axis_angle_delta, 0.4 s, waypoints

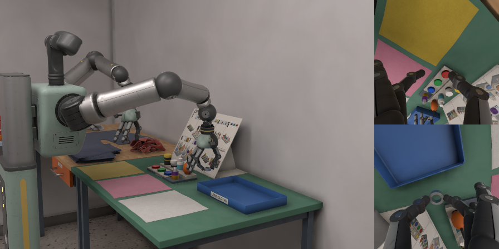R 602 -294 83, 4 3 -100, -97 24 -3, 26, tips 0 -23 145, 23 82 144, 0 21 146, -23 78 145. L 414 67 156, 5 -7 -100, 87 50 0, 48, tips 0 33 145, 23 -102 129, 0 -32 147, -23 -103 129. Base. Camera -376 -1784 566, 50 85 -17, 86 -51 0

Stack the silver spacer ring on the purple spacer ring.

right position: -6.9 2.6 1.8; rotation: 0.02 -0.01 -1.00 14.7; gripper: 1.1; thumb: 0.0 0.8 -0.2; index: 0.0 0.0 0.0; middle: 0.0 -1.4 -0.5; ring: 0.0 0.1 0.0
left position: 0.0 0.0 0.0; gripper: 4.7; thumb: 0.0 0.0 0.0; index: 0.0 -0.1 -0.1; middle: 0.0 0.0 0.0; ring: 0.0 0.0 0.0
base: 0.0 0.0 0.0
